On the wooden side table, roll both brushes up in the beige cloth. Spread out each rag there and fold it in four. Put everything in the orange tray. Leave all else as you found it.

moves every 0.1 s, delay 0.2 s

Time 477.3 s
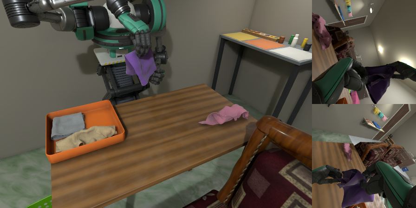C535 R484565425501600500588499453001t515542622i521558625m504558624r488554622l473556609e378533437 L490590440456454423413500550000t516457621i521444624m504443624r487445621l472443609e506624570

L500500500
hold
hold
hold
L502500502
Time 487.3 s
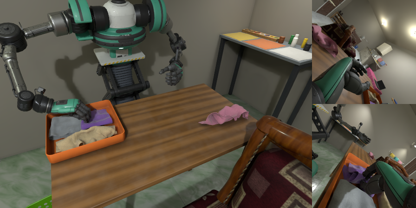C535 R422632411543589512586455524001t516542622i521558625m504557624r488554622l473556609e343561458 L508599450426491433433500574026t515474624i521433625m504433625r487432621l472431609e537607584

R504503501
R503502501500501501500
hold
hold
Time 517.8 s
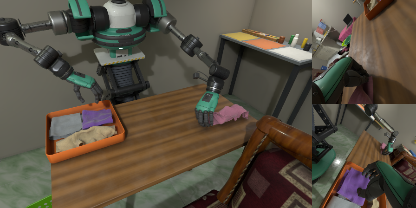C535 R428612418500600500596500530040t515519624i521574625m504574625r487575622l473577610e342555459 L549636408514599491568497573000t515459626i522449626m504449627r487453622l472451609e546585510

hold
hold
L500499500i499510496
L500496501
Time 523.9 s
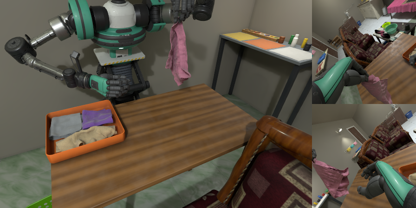C535 R466594425589509545545500411030t515524625i521569625m504569625r487570622l472572610e342579468 L516537439500600500471500596000t515457626i521449626m504449627r487453622l472452609e557538513

hold
hold
hold
hold
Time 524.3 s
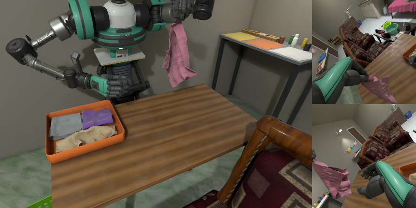C535 R466594425589509545545500411030t515524625i521569625m504569625r487570622l472572610e342580468 L516537439500600500471500596000t515457626i521449626m504449627r487453622l472452609e557538513

hold
hold
hold
hold
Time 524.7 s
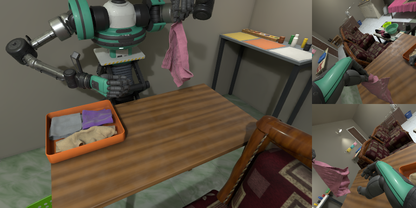C535 R466594425589509545545500411030t515524625i521569625m504569625r487570622l472572610e342580468 L516537439500600500471500596000t515457626i521449626m504449627r487453622l472452609e557538513

hold
hold
hold
hold
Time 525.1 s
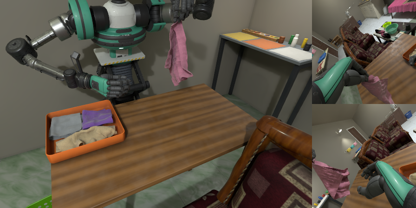C535 R466594425589509545545500411030t515524625i521569625m504569625r487570622l472572610e342580468 L516537439500600500471500596000t515457626i521449626m504449627r487453622l472452609e557538513

hold
hold
hold
hold
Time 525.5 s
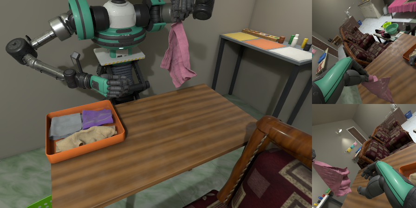C535 R466594425589509545545500411030t515524625i521569625m504569625r487570622l472572610e342580468 L516537439500600500471500596000t515457626i521449626m504449627r487453622l472452609e557538513

hold
hold
hold
hold
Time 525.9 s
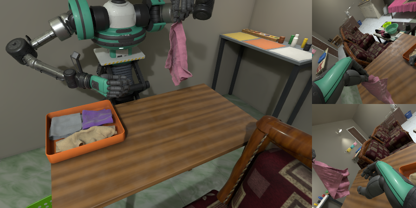C535 R466594425589509545545500411030t515524625i521569625m504569625r487570622l472572610e342580468 L516537439500600500471500596000t515457626i521449626m504449627r487453622l472452609e557538513

hold
hold
hold
hold
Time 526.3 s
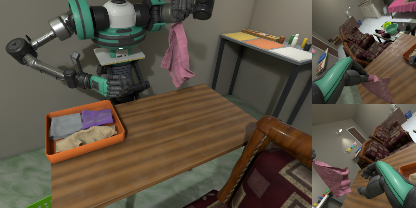C535 R466594425589509545545500411030t515524625i521569625m504569625r487570622l472572610e342580468 L516537439500600500471500596000t515457626i521449626m504449627r487453622l472452609e557538513

hold
hold
hold
hold
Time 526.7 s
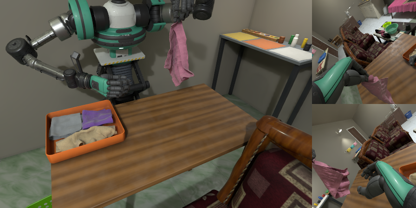C535 R466594425589509545545500411030t515524625i521569625m504569625r487570622l472572610e342580468 L516537439500600500471500596000t515457626i521449626m504449627r487453622l472452609e557538513

hold
hold
hold
hold
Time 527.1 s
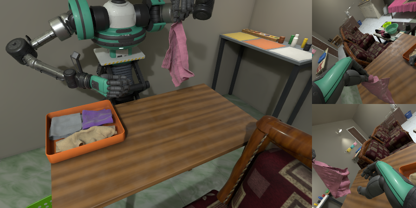C535 R466594425589509545545500411030t515524625i521569625m504569625r487570622l472572610e342580468 L516537439500600500471500596000t515457626i521449626m504449627r487453622l472452609e557538513

hold
hold
hold
hold
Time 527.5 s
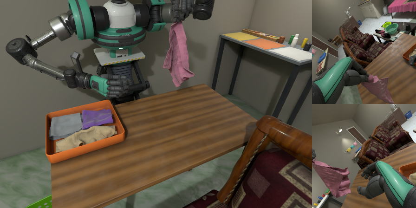C535 R466594425589509545545500411030t515524625i521569625m504569625r487570622l472572610e342580468 L516537439500600500471500596000t515457626i521449626m504449627r487453622l472452609e557538513

hold
hold
hold
hold
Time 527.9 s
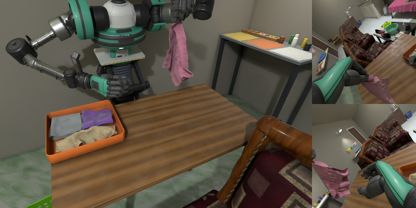C535 R466594425589509545545500411030t515524625i521569625m504569625r487570622l472572610e342580468 L516537439500600500471500596000t515457626i521449626m504449627r487453622l472452609e557538513

hold
hold
hold
hold
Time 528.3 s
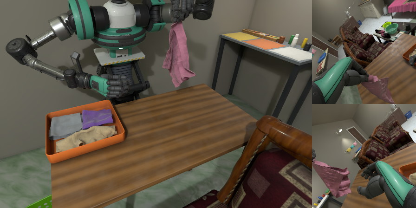C535 R466594425589509545545500411030t515524625i521569625m504569625r487570622l472572610e342580468 L516537439500600500471500596000t515457626i521449626m504449627r487453622l472452609e557538513

hold
hold
hold
hold
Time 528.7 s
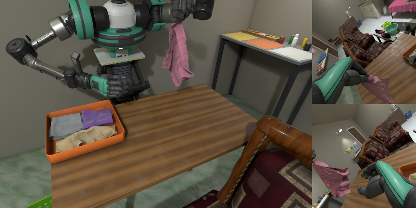C535 R466594425589509545545500411030t515524625i521569625m504569625r487570622l472572610e342580468 L516537439500600500471500596000t515457626i521449626m504449627r487453622l472452609e557538513

hold
hold
hold
hold
hold
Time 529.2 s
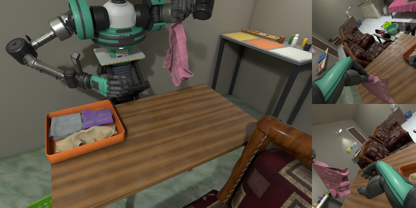C535 R466594425589509545545500411030t515524625i521569625m504569625r487570622l472572610e342580468 L516537439500600500471500596000t515457626i521449626m504449627r487453622l472452609e557538513

hold
hold
R501499499500499500500 L500500501500503500500
R502499498 L501500501500506500500e503498505
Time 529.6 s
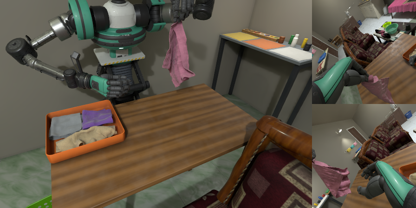C535 R466594425589509545545500411030t515524625i521569625m504569625r487570622l472572610e342580468 L516537439500600500471500596000t515457626i521449626m504449627r487453622l472452609e557538513

R504498498500498500500e504505497 L501500501500507500500
R504498498500497500500 L501499502500508500500e505497509
R504498497500497500500 L501499502500509501500
R504499496500498500500 L501499502500510501500
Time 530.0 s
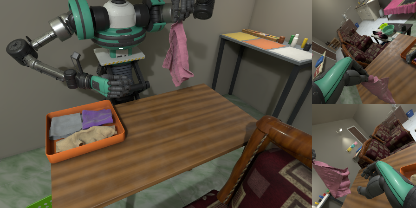C535 R467594424588509547547500412030t515524625i521569625m504569625r487570622l472572610e342580467 L516537439500600500478500598000t515457626i521449626m504449627r487453622l472452609e558538515

R505499497500497500500e507509496 L501500502500511500500
R506498496500497499500r500499500l500499500 L501500502500511500500
R506498496500497499500 L501500502500512500500
R506498495500497500500 L500499502500512500500
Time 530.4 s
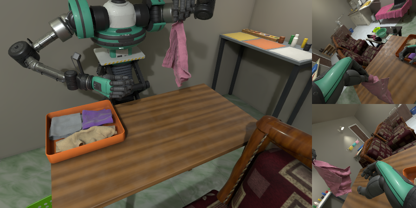C535 R469593423586508551551500414030t515524625i521569625m504569625r487570622l472572610e346584465 L517537440500600500494500600000t515457626i521449626m504449627r487453622l472452609e559539517

R506498495500496500500e509507494 L500499503500513500500
R506498495500496500500e510509495 L501499503500513501500
R506497495500496500500e511510496 L501500502500514501500
R506497495500496500500e511508495 L501500502500514500500
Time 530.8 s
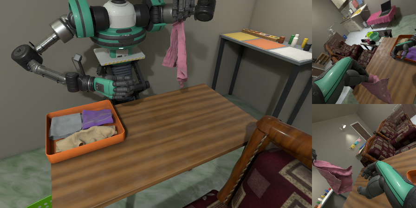C535 R472593421583508555555500417030t515524625i521569625m504569625r487569622l472572610e350587463 L517537441500600500512500599000t515457626i521449626m504449627r487453622l472452609e560541518

R507498495501496500500e512509495 L501500503500514500500
R507499496501496500500 L501500503500515500500
R507498495500496499500 L501499503500515500500
R507498495500496499500 L501499502500515500500
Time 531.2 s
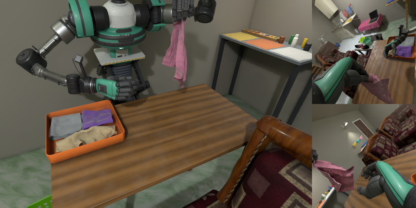C535 R475592419580507560560500420030t515524625i521569625m504569625r487569622l472572610e355590460 L517537442500600500532500595000t515457626i521449626m504449627r487453622l472452609e561543518

R507498495500496500500 L501500502500515501500
R507497495500496500500t500501500i500499500 L501500503500515501500
R507497494500496500500 L502499503500515500500
R507497495501496500500 L501499503500515500500
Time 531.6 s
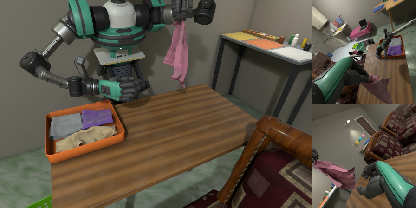C535 R477591417576506565565500424030t515524625i521569625m504569625r487569622l472572610e359592457 L518537443500600500551500586000t515457626i521449626m504449627r487453622l472452609e561545517

R506498495501496500500 L501500503500514500500e499500498
R506498495500496500500 L501500503500514500500
R507498495500497499500 L501499502500514500500
R507498495500497499500 L500499502500514500500
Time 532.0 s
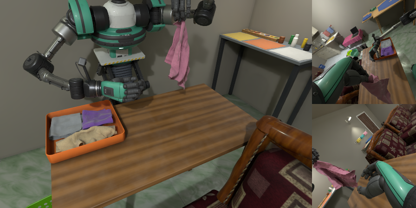C535 R480590415572506569569500428029t515525625i521568625m504569625r487569622l472572610e365593454 L518537444500600500568500574000t515457626i521449626m504449627r487453622l472452609e560545516

R506499496500496500500 L501500502500513500500
R506497496500496500500 L501499503500513500500
R506498496501497500500 L501499503500513500500
R506498495501497500500 L501499502500512500500
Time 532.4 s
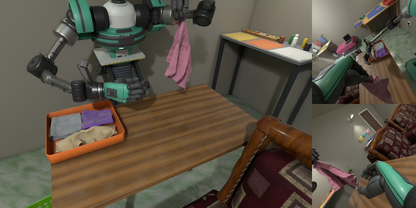C535 R482589413568505573573500432029t515525625i521568625m504569625r487569622l472572610e370594452 L519537444500600500580500560000t515457626i521449626m504449627r487453622l472452609e559546514

R505498496500497500500 L501500502500511500500
R505498496500497500500 L500500502500511500500
R505499497500497500500 L501500502500510500500e498497498
R504498497 L501499502500510500500
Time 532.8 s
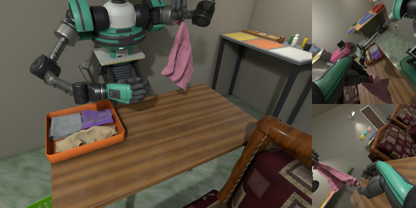C535 R485589412565504576576500435029t515525625i521568625m504569625r487569622l472572610e374594449 L519537445500600500589500546000t515457626i521449626m504449627r487453622l472452609e557546512

R504498497500498500500 L501499502500509500500e500493502
R503499497500498500500 L500500502500508500500
R503499498500498500500 L500500501500506500500
R503499498500498500500 L500499501500506500500
